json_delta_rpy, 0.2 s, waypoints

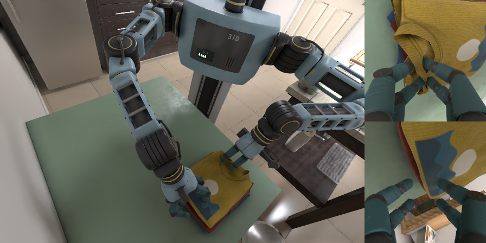R 569 100 88, 4 54 -84, -69 62 37, 35, tips 19 -26 131, 19 26 131, -19 26 131, -19 -25 131. L 399 173 86, 23 -27 -93, 82 -46 34, 0, tips 18 2 130, 19 -12 130, -19 -7 132, -19 9 133. Base. Camera 739 58 596, -64 -13 -76, -36 92 14

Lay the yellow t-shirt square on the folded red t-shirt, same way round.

{"right": {"position": {"x": 0.5, "y": 1.1, "z": -9.8}, "rotation": {"roll": 1.4, "pitch": 1.8, "yaw": -3.0}, "grip": 0.32, "thumb": {"thumb_x": 0.0, "thumb_y": -0.4, "thumb_z": -0.2}, "index": {"index_x": 0.0, "index_y": 0.7, "index_z": -0.2}, "middle": {"middle_x": 0.0, "middle_y": 0.4, "middle_z": 0.1}, "ring": {"ring_x": 0.0, "ring_y": -0.4, "ring_z": 0.1}}, "left": {"position": {"x": 0.1, "y": 0.1, "z": -0.1}, "grip": 0.01, "thumb": {"thumb_x": 0.1, "thumb_y": -22.5, "thumb_z": -15.4}, "index": {"index_x": 0.0, "index_y": 34.7, "index_z": -22.7}, "middle": {"middle_x": 0.0, "middle_y": 40.1, "middle_z": -30.8}, "ring": {"ring_x": 0.0, "ring_y": -40.8, "ring_z": -30.9}}, "base": {"forward": -0.4, "left": -0.6, "turn_left": 0.0}}
